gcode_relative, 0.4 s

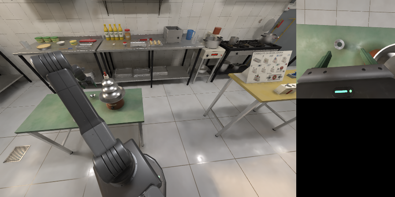R 786 -61 897, 32 -15 -94, -41 -91 0, 88. Base. Camera -104 -49 1484, 54 -42 -72, -61 -79 0

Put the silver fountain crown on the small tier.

G91 G1 X25.6 Y22.3 Z-62.2 A-0.2 B-0.4 C1.2 S88.4
